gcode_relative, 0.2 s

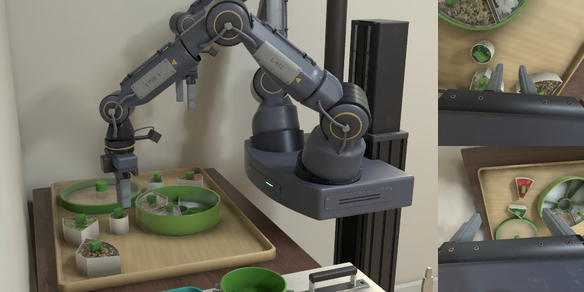R 300 -280 277, 0 0 -100, 0 100 0, 110. L 547 41 119, 0 0 -100, -12 99 0, 28. Base. Camera 728 1247 595, -32 -91 -28, -94 33 -1

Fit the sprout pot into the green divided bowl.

T2 G91 G1 X37.2 Y45.0 Z-1.3 A-0.2 B-0.1 C9.7 S27.6
